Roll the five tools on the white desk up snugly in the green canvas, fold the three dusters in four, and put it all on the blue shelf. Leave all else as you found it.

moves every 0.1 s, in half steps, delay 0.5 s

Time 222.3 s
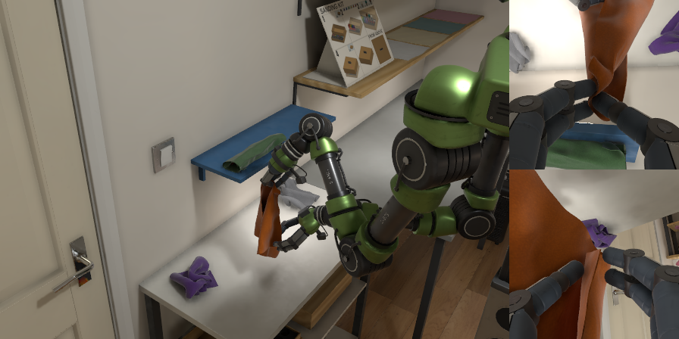C529 R520734554420557484519500402014t500484646i512515647m488516646e655700541 L515688564477587543421510439000t500507643i512493645m488494645e570692490

Rt500506500i500495500m500495500
Rt500506500i500494500m500495500
Rt500502499i500493499m500494499
Ri500492498m500492499
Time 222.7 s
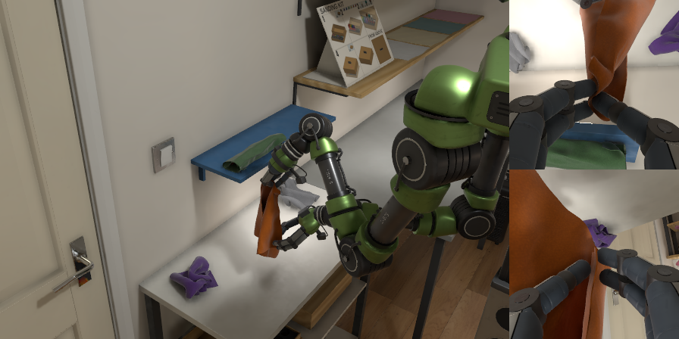C529 R520734554420557484519500402003t500490646i512510647m488511647e655700541 L515688564477587543421510439000t500507643i512493645m488494645e570692490

Rt500506498i500495498m500496499
Rt500511496i500493497m500494497
Rt500515494i500490495m500492495
Rt500517492i500488494m500489494
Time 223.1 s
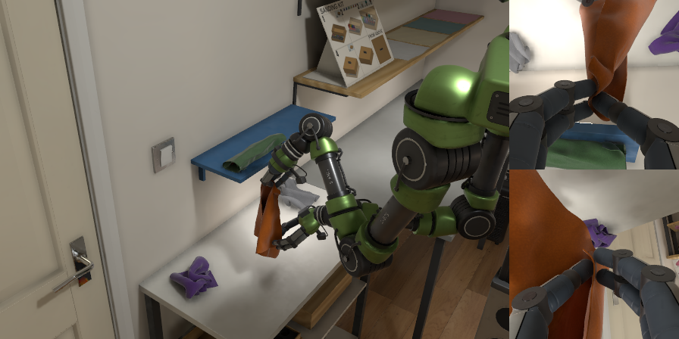C529 R520734554420557484519500402000t500492647i512508649m488509648e655700541 L515688564477587543421510439000t500507643i512493645m488494645e570692490

hold
hold
hold
R510494504500498497500 L500500494499506501500
R521488510503496494500 L500500489496514501500
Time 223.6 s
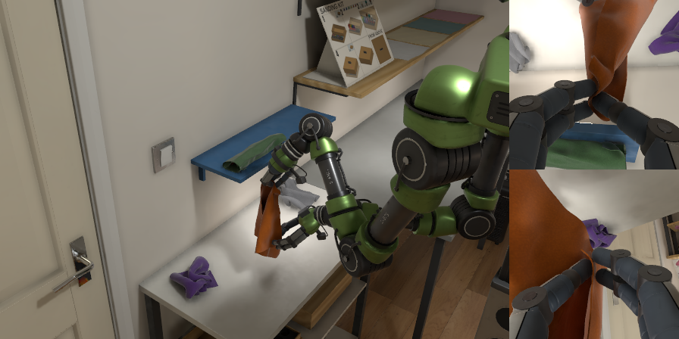C529 R520734554420557484519500402000t500492647i512507648m488508648e655700541 L515688564477587543421510439000t500507643i512493645m488494645e570692490

R534484518504492490500 L497502483490524501500
R542480520504488487500 L497500480486530503500
R548478523503486486500 L496500479484536504500
R550476526503486486500 L498502477484538504500
R550474526504486485500 L498502477484538504500
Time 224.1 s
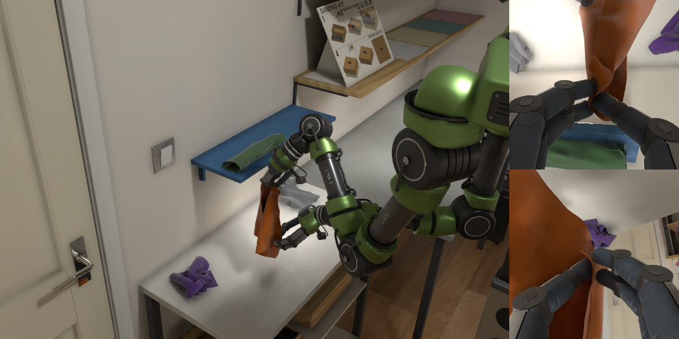C529 R521733555420558484520500402000t500492647i512507648m488508648e656700541 L515688564478588543420509441000t500507643i512493645m488494645e570692490

R550472526504486485500 L498504477484538504500
R546468530507486482500 L498502477484538504500
R542464532507484479500 L499504479484538504500
R536458535510484473500 L499504482484538504500
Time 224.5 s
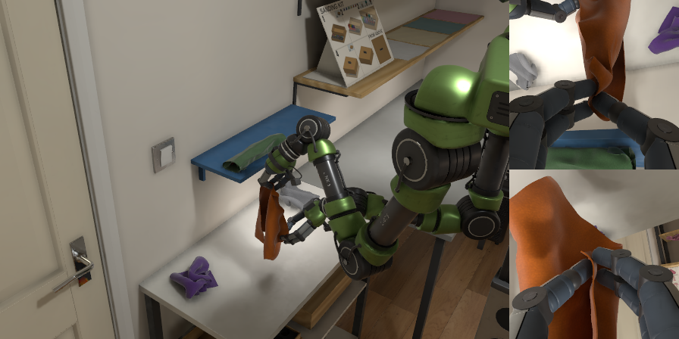C529 R528730559426564480526500404000t500492647i512507648m488508648e660700540 L514688561484590540410504456000t500507643i512493645m488494645e569693488

R532452536513484471500 L499506482484538504500
R529448539515484469500 L500506483484538504500
R526448541515484466500 L502506482484538504500
R525446540515484466500 L503504483487538504500
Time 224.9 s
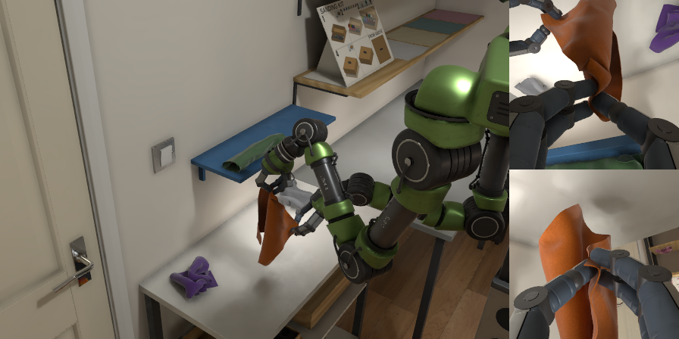C529 R536726563434571477534501406000t500495646i512505647m488507647e661700539 L514689557490593534403499475000t500507643i512493645m488494645e569693486

R523446539515484466500 L503504483487540504500
R522444537516484468500 L502506484487540504500
R516444534517484469500 L502506487487540504500
R511444531520484469500 L502506487489538505500
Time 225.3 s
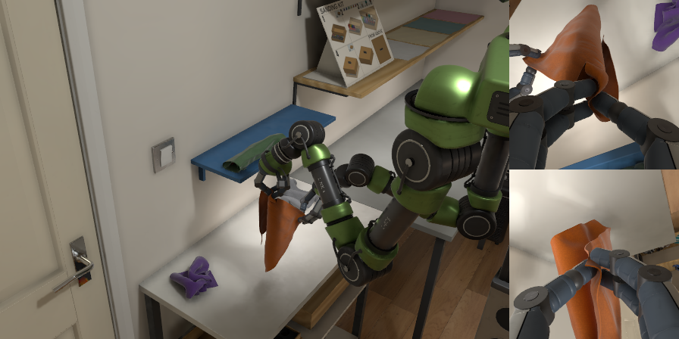C529 R540719570448583477542501409000t500495646i512505647m488507647e655700541 L514690555495596528400496496000t500507643i512493645m488494645e568694484

R507444530525482471500 L502506490490538507500
R502444525526482472500 L500506492491538506500
R500444523526482472500 L502506493491538506500
R500446520526482472500 L502506493494538506500
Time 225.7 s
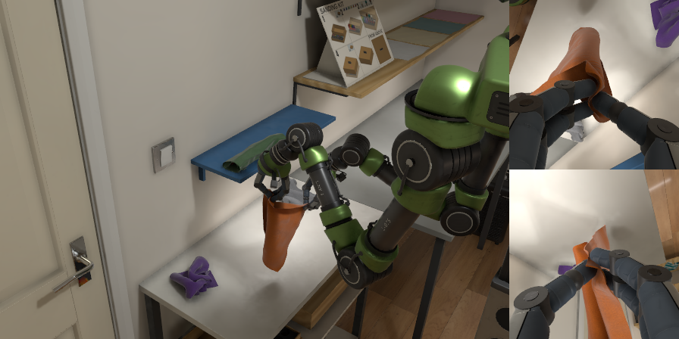C529 R544711576465592481550501413000t500495646i512505647m488507647e645699545 L514691552498598521402495517000t500507643i512493645m488494645e568694483

R498448518524482474500 L502506493494538506500
R500454517522484476500 L502506493494532506500
R500460514516488482500 L503504494496526504500
R501472510511492489500
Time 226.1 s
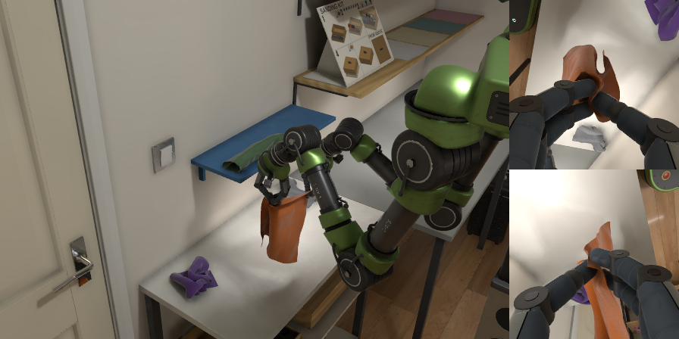C529 R545703580481598491558504419000t500495646i512505647m488507647e634697548 L514693551499599516407493537000t500507643i512493645m488494645e568695481

R503484506506496494500 L503500497499508501500
hold
hold
hold
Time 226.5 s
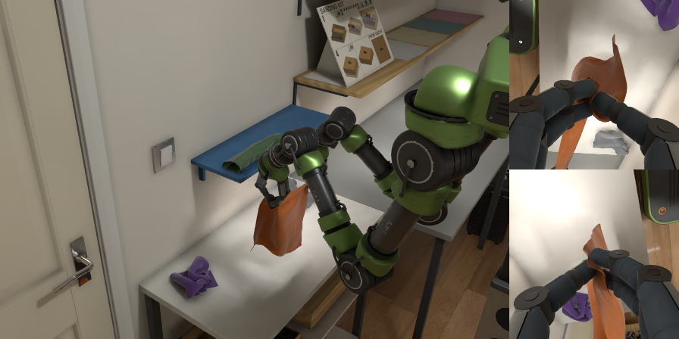C529 R545696583494600502566505425000t500495646i512505647m488507647e625694550 L514694550499599513416492554000t500507643i512493645m488494645e568695480

hold
hold
hold
hold
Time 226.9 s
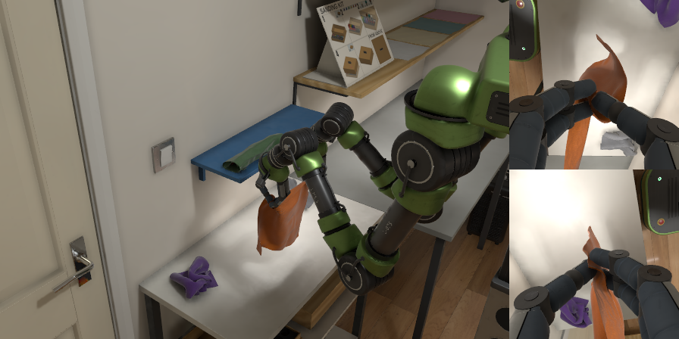C529 R545694584497600504567505426000t500495646i512505647m488507647e623693550 L514694550499599513418492557000t500507643i512493645m488494645e568695480

hold
hold
hold
hold
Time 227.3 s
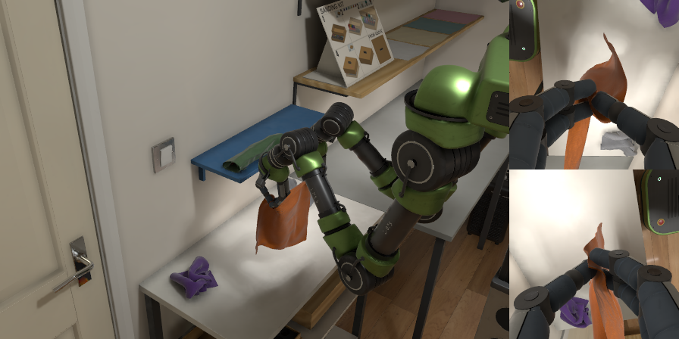C529 R545694584497600504567505426000t500495646i512505647m488507647e623693550 L514694550499599513418492557000t500507643i512493645m488494645e568695480

hold
hold
hold
hold
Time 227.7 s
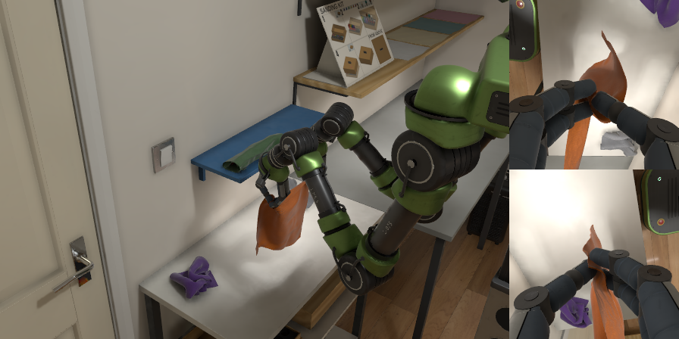C529 R545694584497600504567505426000t500495646i512505647m488507647e623693550 L514694550499599513418492557000t500507643i512493645m488494645e568695480

hold
R499492499 L503514500504498496500
R496486496 L504530501511496492500
R492480494 L506546503519494485500
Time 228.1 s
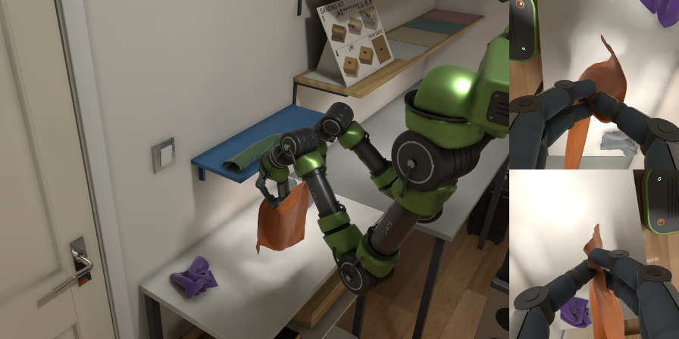C529 R545694584497600504567505426000t500495646i512505647m488507647e623693550 L514694550499599513418492557000t500507643i512493645m488494645e568695480

R490476493 L507556502527490479500
R489472491 L508562503530490476500
R489472491 L511564506532488475500
R489474491499500501500 L515560513534488475500
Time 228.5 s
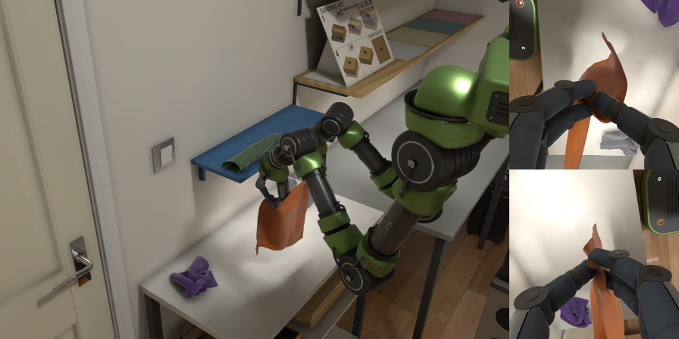C529 R544693584497600504567505426000t500495646i512505647m488507647e622693550 L515696551501599514417492556000t500507643i512493645m488494645e569696478

R492476494497500503500 L520556517536488477500
R493478496496500504500 L524550522537488478500
R496482496494500506500 L526546524536488479500
R496482496496500507500 L529544527536488479500
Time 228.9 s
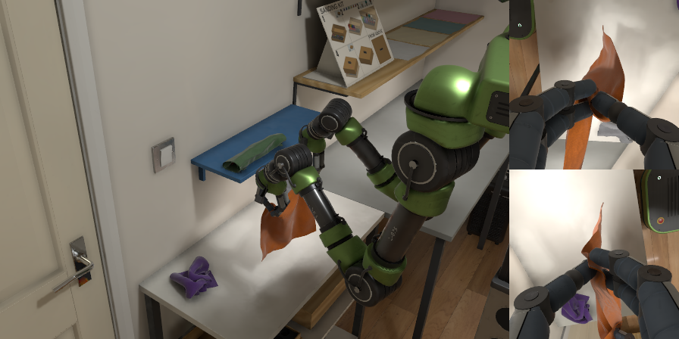C529 R543690583497600504567505426000t500495646i512505647m488507647e619691551 L516705552511595529414494551000t500507643i512493645m488494645e573698471

R496484496496500507500 L529542527536488479500
R494484497496500507500 L529540527536488479500
R494486497494500506500 L526538524534488481500
R497486497 L524534524531490484500
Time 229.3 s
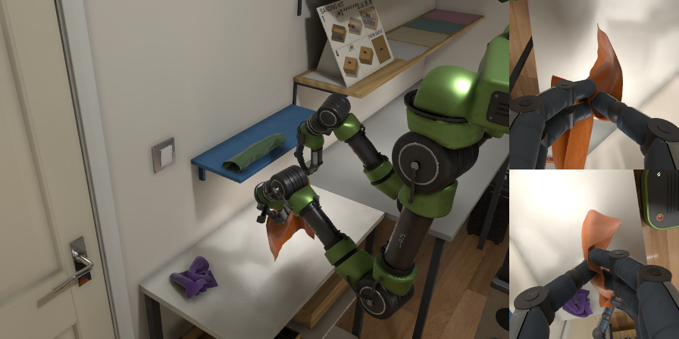C529 R541686582495600502567505426000t500495646i512505647m488507647e616690551 L519713555520586547410496544000t500507643i512493645m488494645e579699463

R497488497497500503500 L519528520524492488500
L515520513514494492500
hold
R503494500499500501500
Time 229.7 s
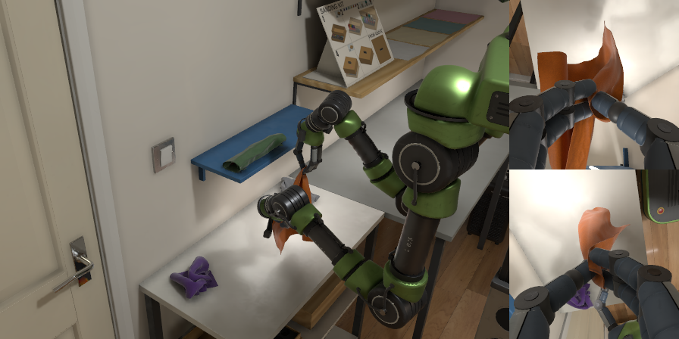C529 R540684582492600500567505426000t500495646i512505647m488507647e616690552 L523719560525573564408499538000t500507643i512493645m488494645e584700458

R503496500
hold
hold
hold
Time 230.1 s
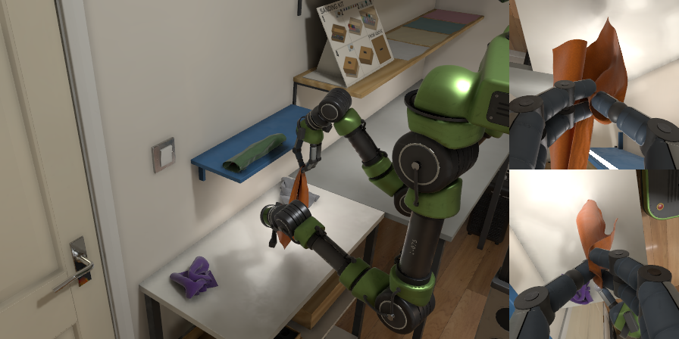C529 R539683581491600499567505426000t500495646i512505647m488508647e615689552 L525723563526564572406500534000t500507643i512493645m488494645e586700455

hold
Lt500501500i500498500m500499500
Lt500512502i500489501m500488501
Lt500519503i500483502m500482502
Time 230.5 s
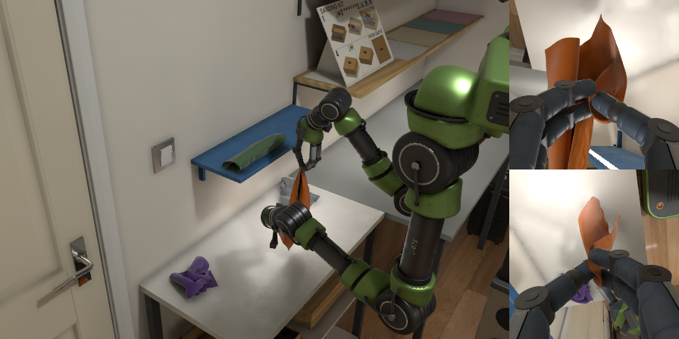C529 R539683582491600498567505426000t500495646i512505647m488508647e615689552 L526723563526564572406500534000t500507643i512493645m488494645e586700455

Lt500518503i500484502m500482502
Lt500511501i500489501
Lm500495500
hold
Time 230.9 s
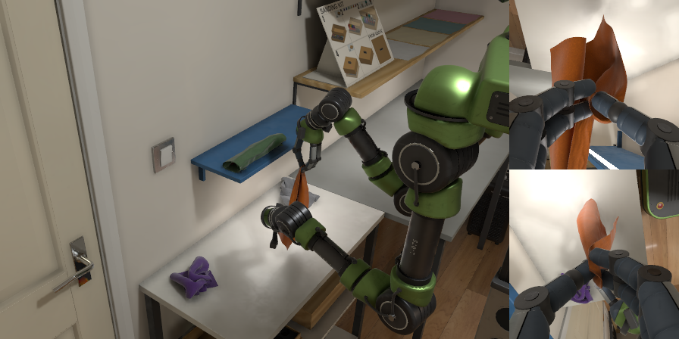C529 R539683582491600498567505426000t500495646i512505647m488507647e615689552 L526723563526564572406500534000t500509643i512491645m488492645e587700455

hold
hold
hold
L499496490t500502500i500499500m500498500
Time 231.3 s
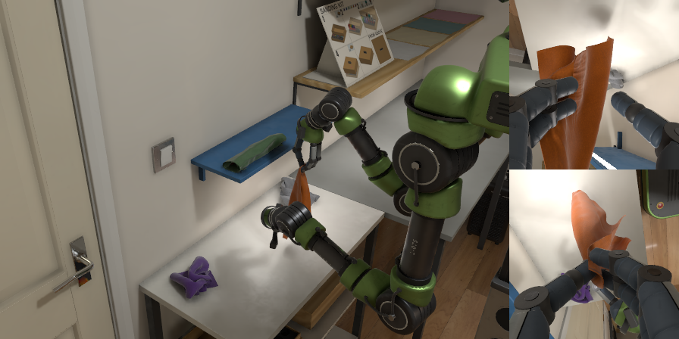C529 R539683582490600498567505426000t500495646i512505647m488507647e615689553 L526723563526564572406500534034t500526646i512475647m488475647e586700455

L495492480t500504500i500496500m500496500
L491486464
L487482455t500503500i500496500m500496500
L487478449t500504500i500496500m500496500
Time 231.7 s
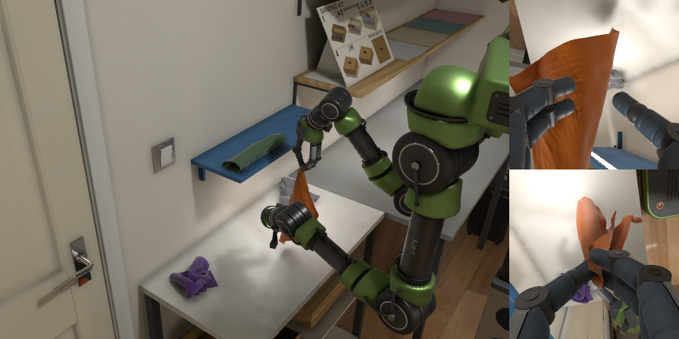C529 R539683582490600498567505426000t500495646i512505647m488507647e615689553 L526723563526564572406500534035t500526645i512475647m488475647e586700455

L485478447t500504500i500496500m500496500
L487480455
L491484464
L495490477
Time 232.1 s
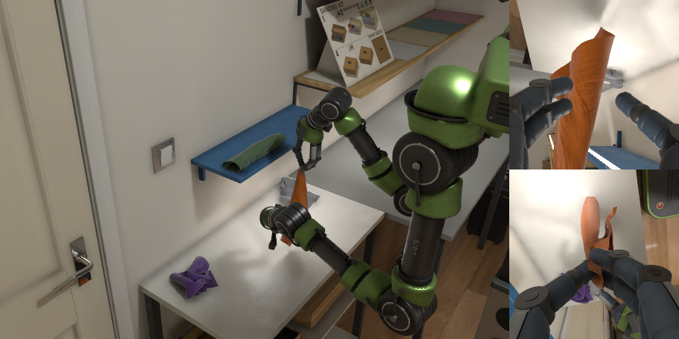C529 R539683582490600498567505426000t500495646i512505647m488507647e615689553 L524721559526564572406500534042t500530645i512471647m488471647e588700454

hold
hold
hold
hold
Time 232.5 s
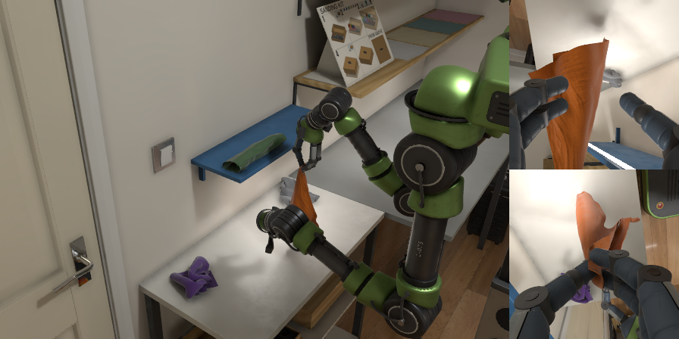C529 R539683582490600498567505426000t500495646i512505647m488507647e615689553 L522718552526564572406500534049t500534645i512468647m488468647e590700453

hold
hold
hold
hold
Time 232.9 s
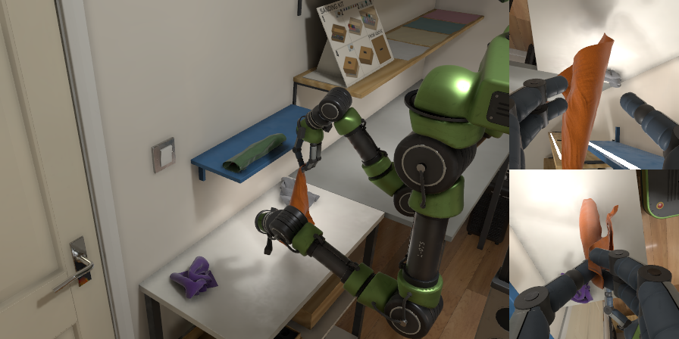C529 R539683582491600498567505426000t500495646i512505647m488507647e615689553 L521718550526564572406500534050t500534645i512467647m488467647e590700452

hold
hold
hold
hold
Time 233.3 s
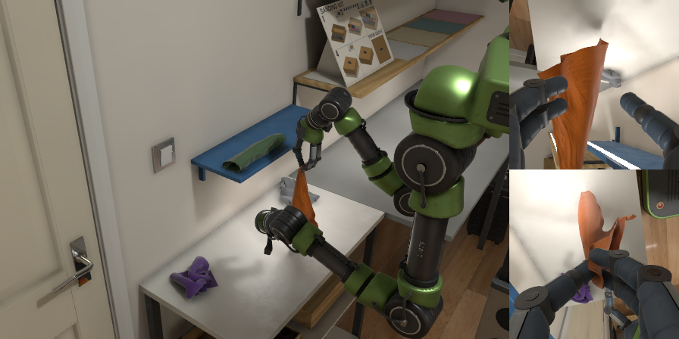C529 R539683582490600498567505426000t500495646i512505647m488507647e615689553 L521718550526564572406500534050t500534645i512467647m488467647e590700452

hold
hold
hold
hold
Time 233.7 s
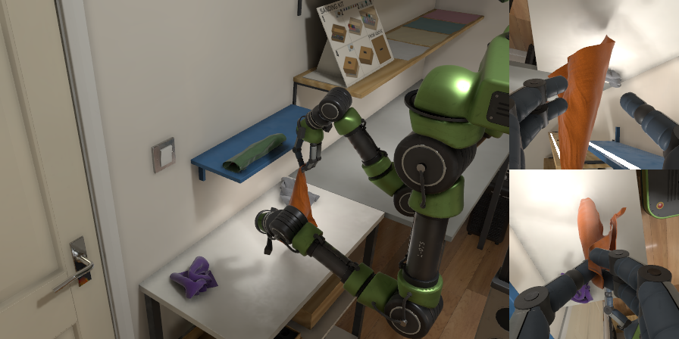C529 R539683582490600498567505426000t500495646i512505647m488507647e615689553 L521718550526564572406500534050t500534645i512467647m488467647e590700452

hold
hold
hold
hold
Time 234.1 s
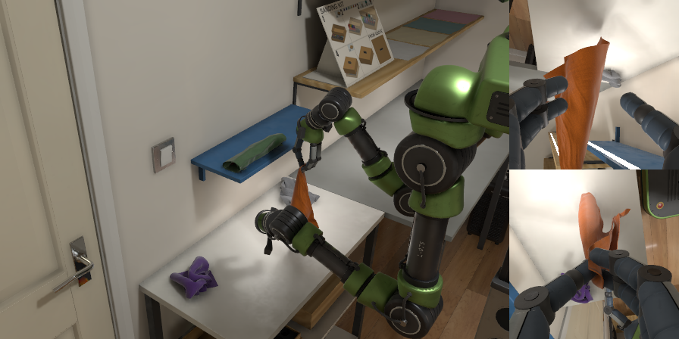C529 R539683582490600498567505426000t500495646i512505647m488507647e615689553 L521718550526564572406500534050t500534645i512467647m488467647e590700452

hold
hold
hold
hold
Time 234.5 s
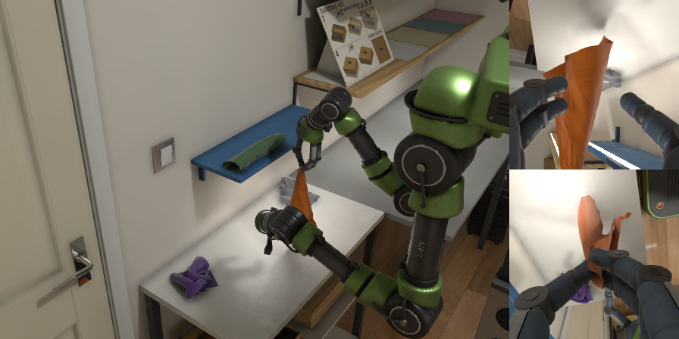C529 R539683582490600498567505426000t500495646i512505647m488507647e615689553 L521718550526564572406500534050t500534645i512467647m488467647e590700452

hold
hold
hold
hold
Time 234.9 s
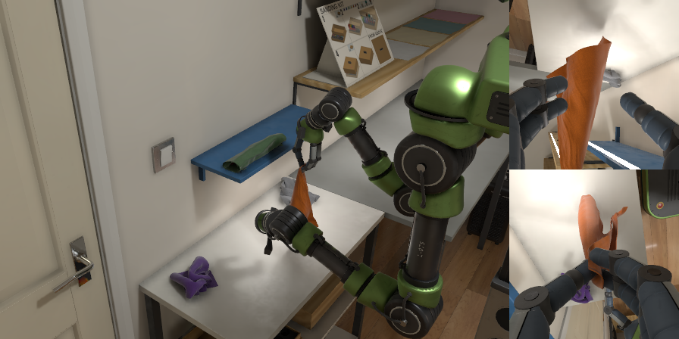C529 R539683582490600498567505426000t500495646i512505647m488507647e615689553 L521718550526564572406500534050t500534645i512467647m488467647e590700452

hold
hold
hold
hold
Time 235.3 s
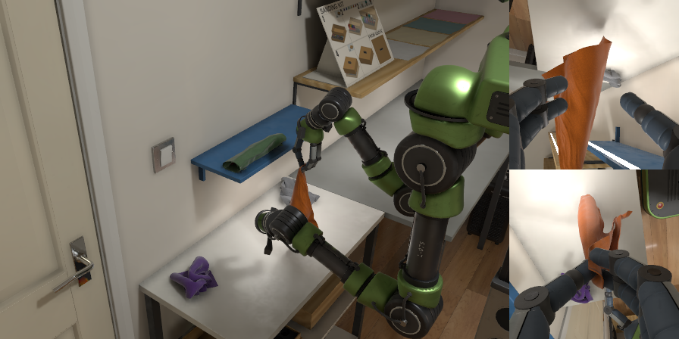C529 R539683582490600498567505426000t500495646i512505647m488507647e615689553 L521718550526564572406500534050t500534645i512467647m488467647e590700452

hold
hold
hold
hold
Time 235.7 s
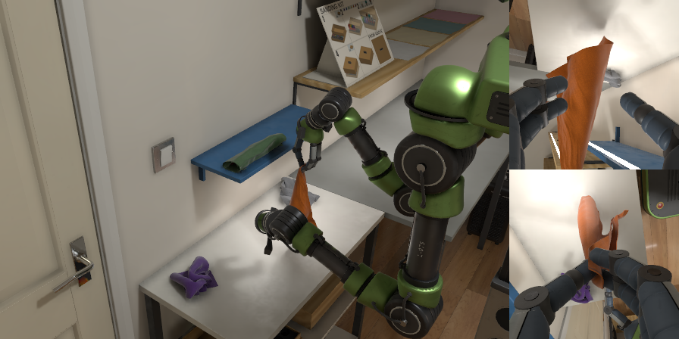C529 R539683582490600498567505426000t500495646i512505647m488507647e615689553 L521718550526564572406500534050t500534645i512467647m488467647e590700452

hold
hold
hold
hold
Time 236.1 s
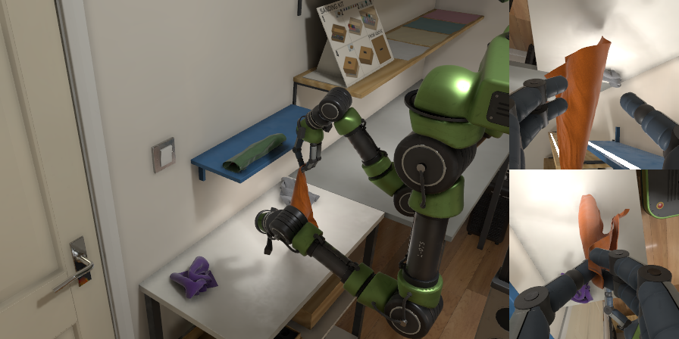C529 R539683582490600498567505426000t500495646i512505647m488507647e615689553 L521718550526564572406500534050t500534645i512467647m488467647e590700452

hold
hold
hold
hold
R501498501500506503500 L506500500501498501500
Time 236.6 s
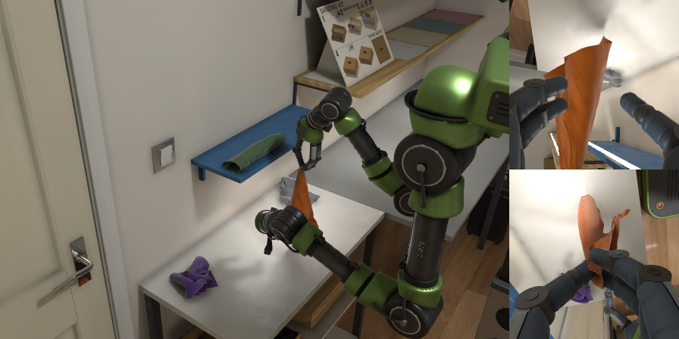C529 R539683582490600498567505426000t500495646i512505647m488507647e615689553 L521718550526564572406500534050t500534645i512467647m488467647e590700452

R501498501500514506500 L508500500503494500500
R500500503500522508500 L514502500503488500500
R499500504498530510500 L518502499503484500500
R497500506498534510500 L521502499503480500500
R497500506498536510500 L523500500503480500500t500499500i500501500m500501500
R497500506500538511500 L523500500503478500500
R497500506498538513500 L523502500503480500500
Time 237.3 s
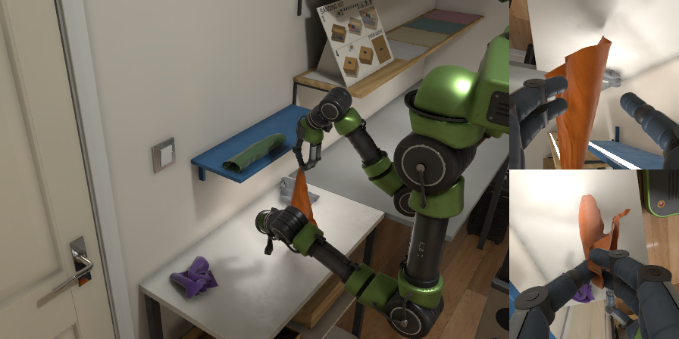C529 R539683582489599498564506423000t500495646i512505647m488507647e615689552 L522718551525564573406500533050t500534645i512467647m488467647e591699451

R497500506498538513500 L523502500503480500500
R497500506498538513500 L523502500504480499500
R498500507498538513500 L524502502504480499500
R497500506497538511500 L523502500503480500500
